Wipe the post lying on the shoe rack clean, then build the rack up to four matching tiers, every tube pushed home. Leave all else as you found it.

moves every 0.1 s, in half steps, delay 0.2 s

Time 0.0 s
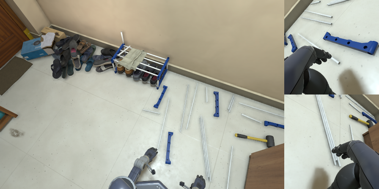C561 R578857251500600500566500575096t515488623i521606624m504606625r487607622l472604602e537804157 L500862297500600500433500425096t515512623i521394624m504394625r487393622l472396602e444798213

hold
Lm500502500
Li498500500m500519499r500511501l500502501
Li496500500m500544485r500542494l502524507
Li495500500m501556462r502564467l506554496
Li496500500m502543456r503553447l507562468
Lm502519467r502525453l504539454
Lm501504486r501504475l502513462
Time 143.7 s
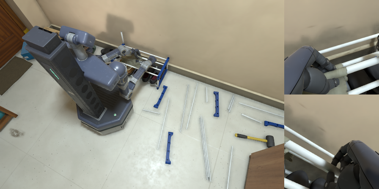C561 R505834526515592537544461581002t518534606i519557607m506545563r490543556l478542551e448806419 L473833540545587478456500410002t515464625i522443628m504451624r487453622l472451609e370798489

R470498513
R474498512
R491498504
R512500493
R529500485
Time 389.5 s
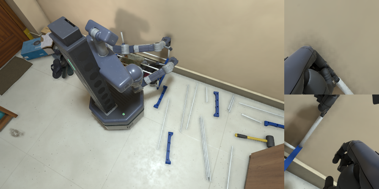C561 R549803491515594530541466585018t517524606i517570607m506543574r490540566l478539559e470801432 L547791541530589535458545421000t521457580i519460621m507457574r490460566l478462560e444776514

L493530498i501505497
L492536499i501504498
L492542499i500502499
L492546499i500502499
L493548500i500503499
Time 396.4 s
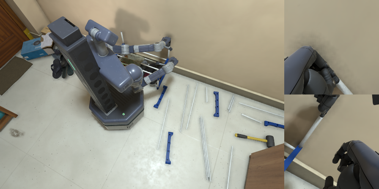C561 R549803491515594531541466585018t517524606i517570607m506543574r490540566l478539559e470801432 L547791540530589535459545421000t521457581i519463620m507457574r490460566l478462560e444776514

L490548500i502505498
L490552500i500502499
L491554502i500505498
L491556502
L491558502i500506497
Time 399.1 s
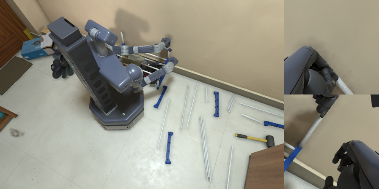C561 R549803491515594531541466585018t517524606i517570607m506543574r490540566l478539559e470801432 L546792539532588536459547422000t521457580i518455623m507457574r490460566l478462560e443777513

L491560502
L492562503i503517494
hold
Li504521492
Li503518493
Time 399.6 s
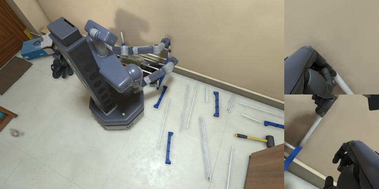C561 R549803491515594531541466585018t517524606i517570607m506543574r490540566l478539559e470801432 L546793538533587537459548422000t521456580i516444627m507457574r490460566l478462560e442778512

Li504519493
Li505522491
Li505524490
Li506525490
L495554504i506525489
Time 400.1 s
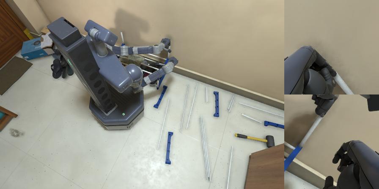C561 R549803491515594531541466585018t517524606i517570607m506543574r490540566l478539559e470801432 L546793538533587537459549423000t521456580i516445627m507457574r490460566l478462560e442778512

L502536506i506525489
L505524506
L505518504i506520490e511486504
L503516500i505515491
Li505513492
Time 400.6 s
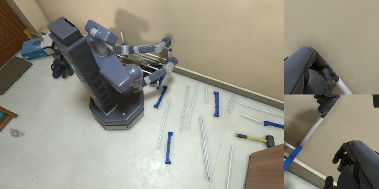C561 R549803491515594531541466585018t517524606i517570607m506543574r490540566l478539559e470801432 L547791539531588536459546421000t521456580i519460621m507457574r490460566l478462560e444777513

L496520498i504509494
L493526498i503507496
L492534496i502505497
L492540496i501503499
L490546497i501503499
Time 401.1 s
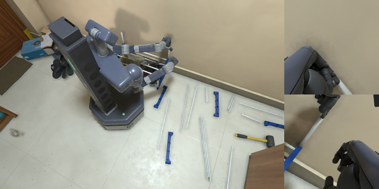C561 R549803491515594531541466585018t517524606i517570607m506543574r490540566l478539559e470801432 L547791540531589535459545421000t521457581i520465619m507457574r490460566l478462560e444775513

L490552500i501502499
L491554502i500502499
L493556500i499503499
L493558500i499502499
L494560502i500506498
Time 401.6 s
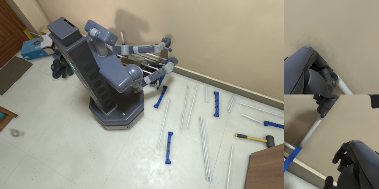C561 R549803491515594531541466585018t517524606i517570607m506543574r490540566l478539559e470801432 L547792539532588536459547422000t521457581i518455623m507457574r490460566l478462560e443777513

L494548502i500506498
hold
hold
hold
hold
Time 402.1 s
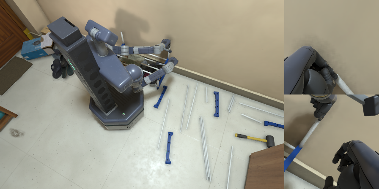C561 R549803491515594531541466585018t517524606i517570607m506543574r490540566l478539559e470801432 L546796539531588535459546421000t521456580i517453624m507457574r490460566l478462560e443778513

L497520502
L500508503
L501486504
L495464504500502503500
L476458495500508503500
L454474485500514503500i499499500
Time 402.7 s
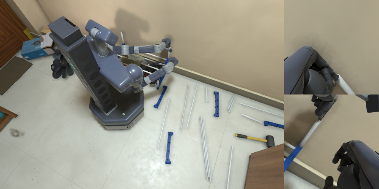C561 R549803491515594530541466585018t517524606i517570607m506543574r490540566l478539559e470801432 L547794540529589534458544421000t521456580i518456623m507457574r490460566l478462560e443777513

L429502476499522506500i500498501
L414522470499528508500e411556512
L406528478499528508500i499496501
L404526495499524508500i499498501
L404522520499520506500
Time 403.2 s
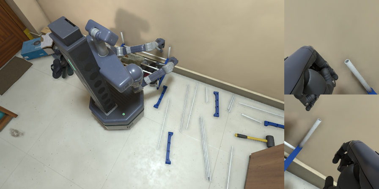C561 R549803491515594531541466585018t517524606i517570607m506543574r490540566l478539559e470801432 L530793534530591528442541430000t521456580i518455624m507457574r490460566l478462560e430785517

L407518540499518506500
L407518553499516506500i500499500e409530476
L407516556499516506500e417524470
L408514554500516503500e427520463
L409514556500514503500
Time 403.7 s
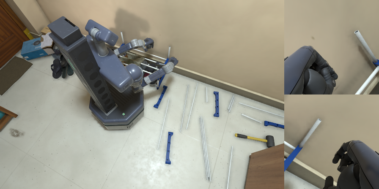C561 R549803491515594531541466585018t517524606i517570607m506543574r490540566l478539559e470801432 L504798543530593522428537441000t521456580i517453624m507457574r490460566l478462560e403798511

L411516555499514506500
L416514551499514506500
L435510540500510503500
L457508525500506503500
L477504513
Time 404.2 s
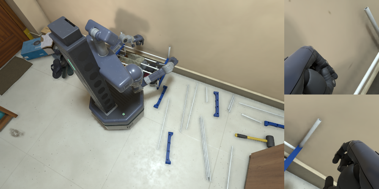C561 R549803491515594530541466585018t517524606i517570607m506543574r490540566l478539559e470801432 L480802557530594518420535451000t521456580i517453624m507457574r490460566l478462560e387802502

L492500503501502502500
hold
hold
hold
hold
hold
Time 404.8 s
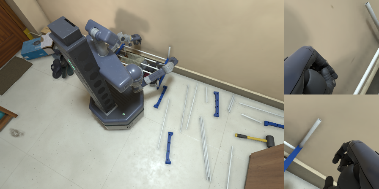C561 R549803491515594530541466585018t517524606i517570607m506543574r490540566l478539559e470801432 L476803560530594517418534454000t521456580i517453624m507457574r490460566l478462560e385802500

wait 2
Rt501499503i499503505m500500503
Rt501491512i499512514m499503518r500498509l500500502
Rt501479517i501526517m498516538r498507535l502498521
Rt501470514i504527512m498548546r497539554l498517544
Rt500473505i505522503m499559532r496558546l492551545
Rt498484500r498559521l490563524
Rt497493499i502505499m500523501r501530504l495549500
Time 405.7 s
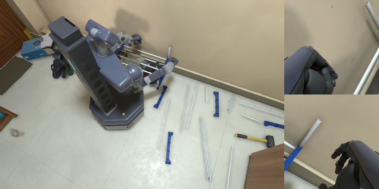C561 R549803491515594530541466585057t518505623i517595625m504558612r489546601l480537581e470801432 L476803560530594517418534454000t521456580i517453624m507457574r490460566l478462560e385802500

Rr501516498l501518494
Rt499499500l501508496
R502500496500502500500t500509501i500495501m500494500r500498498l501494503
R511506484500504500500t500516501i500488501m500488500r500489499l500488504e498498504
R524512469498508501500t500514501i500489500l500490504
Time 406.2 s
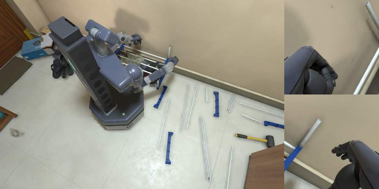C561 R549803491515594530541466585096t515488623i521605625m504606626r487605622l473599605e470801432 L476803560530594517418534454000t521456580i517453624m507457574r490460566l478462560e385802500

R539520453496512501500i500493499m500489500r500488500l500488502
R553528435496516501500t500503499i500492499m500488500r500488500l499499500
R560532427496518501500t499502498i500488500m500488500r500488500
R562532423493518500500t500508499i500488500m500490500r500495500l500499499
R561532421493518500500t500510500i500495500m500495500r500495500e525494513
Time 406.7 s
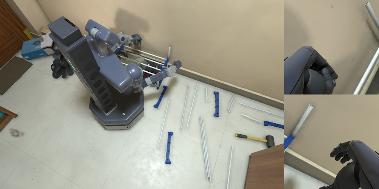C561 R558808481517595527549468581071t515504625i521591625m504590626r487589622l473584610e472801432 L476803560530594517418534454000t521456580i517453624m507457574r490460566l478462560e385802500

R558532421494518502500t500502500i500499500m500499500l500497499
R551532419494520502500t500511499i500492499m500495499l500499500
R544532412494520502500t500502500i500499500m500499500
R536532408494518502500t500511499i500495499m500496499
R532532406495518504500t500498500i500503500m500501500
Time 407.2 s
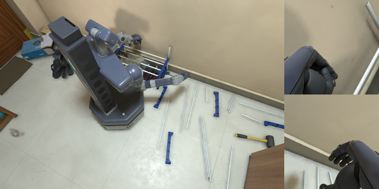C561 R574817458519597518563474573053t515512624i521579625m504580625r488581621l472582609e479800434 L476803560530594517418534454000t521456580i517453624m507457574r490460566l478462560e385802500

R529534405495520504500i500502500e523496497
R526532405494520502500e526494498
R523532405496518501500e529496495
R520532404497518502500
R509534403496518505500
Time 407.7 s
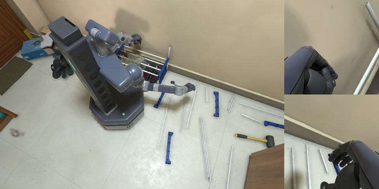C561 R583826432518598510576480562049t515515624i521579625m504579625r488580621l473582609e486800432 L476803560530594517418534454000t521456580i517453624m507457574r490460566l478462560e385802500

R499534403496520505500
R494534402495520504500
R491532402495518504500
R488532401498518504500
R486534402498520504500e528494484
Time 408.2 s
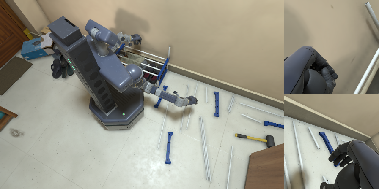C561 R585836405515599504586485548049t515515624i521579625m504579625r488580621l473582609e493800428 L476803560530594517418534454000t521456580i517453624m507457574r490460566l478462560e385802500

R480534404498520504500
R473534408498518504500
R463534408498518504500
R457532410499520506500
R454534412499520506500e515500476
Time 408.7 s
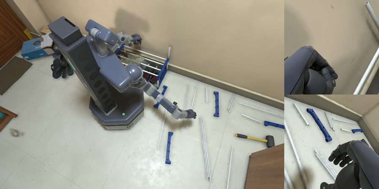C561 R580846378511599500594489532049t515515624i521579625m504579625r488580621l473582609e499799422 L476803560530594517418534454000t521456580i517453624m507457574r490460566l478462560e385802500

R452534413499520506500e516498475
R449534416501520504500e514498469
R444534419501520504500e510498467
R437534427501520504500e504500469
R431534432501520504500e501502472
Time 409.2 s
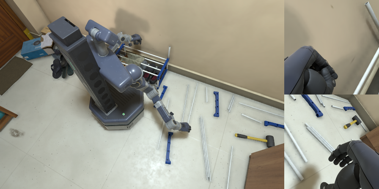C561 R567856354506600499599494514049t515515624i521579625m504579625r488580621l473582609e503799414 L476803559530594517418534454000t521456580i517453624m507457574r490460566l478462560e385802500

R425534434501520504500e498502471
R424534437501520504500e499502468
R427532440502520503500e499500466
R436528448501518502500e501498464
R452520463500512503500
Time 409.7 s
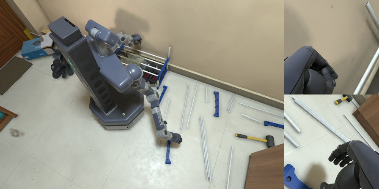C561 R547866335502600499600498494049t515515624i521579625m504579625r488580621l473582609e504799405 L476803559530594517418534454000t521456580i517453624m507457574r490460566l478462560e385802500

R470514477500508503500
R486506488
hold
hold
hold
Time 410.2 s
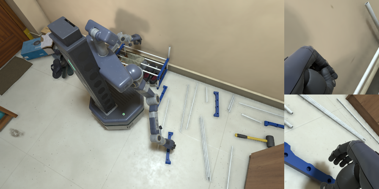C561 R536871326500600500599500484049t515515624i521579625m504579625r488580621l473582609e504798399 L476803559530594517418534454000t521456580i517453624m507457574r490460566l478462560e385802500

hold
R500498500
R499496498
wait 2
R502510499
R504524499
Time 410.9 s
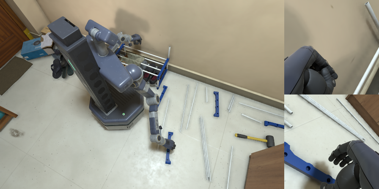C561 R536871326500600500599500484049t515515624i521579625m504579625r488580621l473582609e504798399 L476803559530594517418534454000t521456580i517453624m507457574r490460566l478462560e385802500

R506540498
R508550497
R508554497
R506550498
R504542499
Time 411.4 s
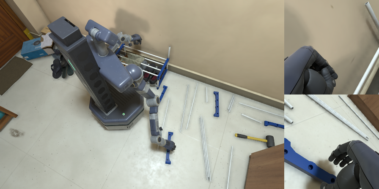C561 R537879325500600501599500484049t515515624i521579625m504579625r488580621l473582609e504798395 L476803559530594517418534454000t521456580i517453624m507457574r490460566l478462560e385802500

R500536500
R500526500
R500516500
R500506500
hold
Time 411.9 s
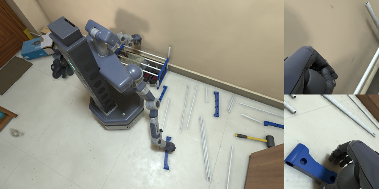C561 R538890325500600500599500484050t515514624i521579625m504579625r488580621l473582609e503797388 L476803559530594517418534454000t521456580i517453624m507457574r490460566l478462560e385802500

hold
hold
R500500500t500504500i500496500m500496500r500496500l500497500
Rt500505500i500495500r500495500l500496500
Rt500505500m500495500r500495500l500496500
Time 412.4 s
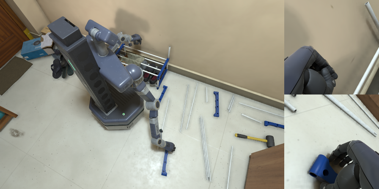C561 R538891325500600500599500484050t515514624i521579625m504579625r488580621l473582609e503796387 L476803559530594517418534454000t521456580i517453624m507457574r490460566l478462560e385802500

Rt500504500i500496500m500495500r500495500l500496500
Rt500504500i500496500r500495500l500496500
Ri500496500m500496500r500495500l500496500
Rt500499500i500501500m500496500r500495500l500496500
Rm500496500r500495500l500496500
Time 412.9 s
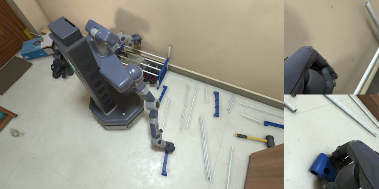C561 R538891325500600500599500484038t515519624i521573625m504571625r488572622l473575609e503796387 L476803559530594517418534454000t521456580i517453624m507457574r490460566l478462560e385802500

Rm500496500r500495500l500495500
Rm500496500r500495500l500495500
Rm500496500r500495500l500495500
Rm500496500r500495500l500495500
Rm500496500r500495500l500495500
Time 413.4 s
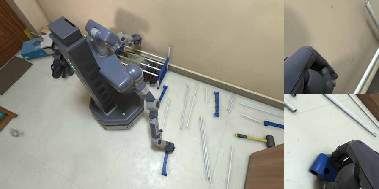C561 R538891325500600500599500484036t515518624i521574625m504565625r488565622l472568609e503796387 L476803559530594517418534454000t521456580i517453624m507457574r490460566l478462560e385802500

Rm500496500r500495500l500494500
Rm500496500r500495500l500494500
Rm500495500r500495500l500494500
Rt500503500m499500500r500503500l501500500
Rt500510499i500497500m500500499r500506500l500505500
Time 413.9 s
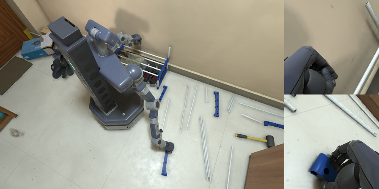C561 R538891325500600500599500484034t515518624i521574625m504560625r488557622l472560609e503796387 L476803559530594517418534454000t521456580i517453624m507457574r490460566l478462560e385802500

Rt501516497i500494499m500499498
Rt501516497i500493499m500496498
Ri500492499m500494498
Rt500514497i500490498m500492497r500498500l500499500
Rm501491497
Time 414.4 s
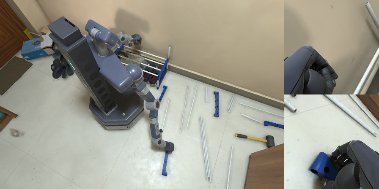C561 R538891325500600500599500484028t516524624i521573625m504561625r487562622l472564609e503796387 L476803559530594517418534454000t521456580i517453624m507457574r490460566l478462560e385802500

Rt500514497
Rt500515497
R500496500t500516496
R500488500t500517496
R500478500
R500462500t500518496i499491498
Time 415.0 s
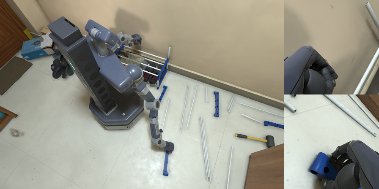C561 R538891325500600500599500484028t516523624i521571625m504560625r487561622l472563609e503796387 L476803559530594517418534454000t521456580i517453624m507457574r490460566l478462560e385802500

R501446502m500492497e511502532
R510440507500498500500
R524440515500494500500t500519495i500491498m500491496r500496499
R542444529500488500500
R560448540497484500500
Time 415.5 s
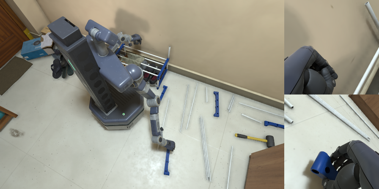C561 R540878326500600500599500485027t515523624i520571625m504560626r487561622l472563609e505797394 L476803559530594517418534454000t521456580i517453624m507457574r490460566l478462560e385802500

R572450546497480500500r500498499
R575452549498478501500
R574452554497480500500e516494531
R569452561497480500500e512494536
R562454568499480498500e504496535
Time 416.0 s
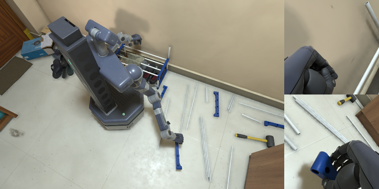C561 R557865338500600498600500502027t515523624i521571625m504560626r487560622l472563609e507797404 L476803559530594517418534454000t521456580i517453624m507457574r490460566l478462560e385802500

R558456574499482498500e498498537
R555456576499482498500e497498535
R554456577499482498500e499498531
R550456580499482498500e499496531
R547458582499482496500e499496531
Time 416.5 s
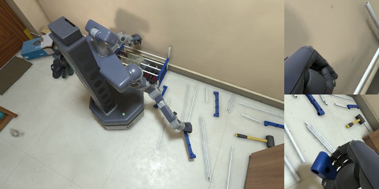C561 R574852357501600496598500520027t515523624i521571625m504560626r487560622l472563609e508796414 L476803559530594517418534454000t521456580i517453624m507457574r490460566l478462560e385802500

R537458585500482497500
R529460588500482497500
R524460592500482497500
R520462596500482497500t499519495m501490495r501497499
R517462595500482497500
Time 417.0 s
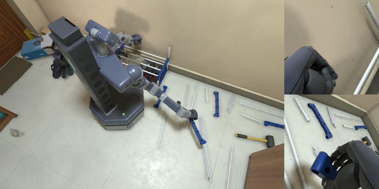C561 R585841381504600496593498536027t515523624i521571625m504560626r487560622l472563609e506796422 L476803559530594517418534454000t521456580i517453624m507457574r490460566l478462560e385802500

R516462594502482496500e490494530
R511462594503484498500
R507462595502484499500
R496464594502482499500
R485466596503482498500
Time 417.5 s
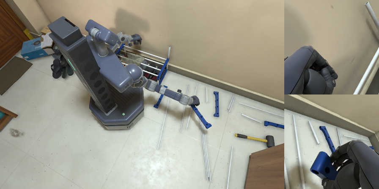C561 R589831408507600498586495551027t515523624i521570625m505560626r488560622l472563609e502795430 L476803560530594517418534454000t521456580i517453624m507457574r490460566l478462560e385802500

R478466594503482498500
R477466595503482498500e471500522
R476466594503484498500e475498524
R474466595503484498500
R470468593503482498500
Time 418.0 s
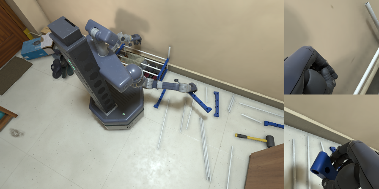C561 R585822435509600501576492565027t515523624i521570625m505560626r488560622l472563609e494796436 L476803560530594517418534454000t521456580i517453624m507457574r490460566l478462560e385802500

R466468591504482499500
R457470585503482500500
R447470583503482500500e470500513
R441472577504482499500e466502508
R437470576504482499500e465504504
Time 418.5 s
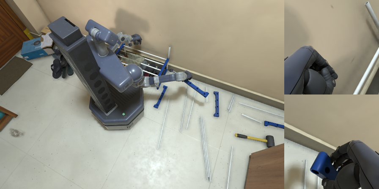C561 R575813460509599506564490576027t515523624i521570625m505560626r488560622l472563609e488796440 L476803560530594517418534454000t521456580i517453624m507457574r490460566l478462560e385802500

R434472575504482502500e470504503
R436472574504482502500e474502505
R439474572504484499500e475500507
R442476566504484499500
R457482550503488500500
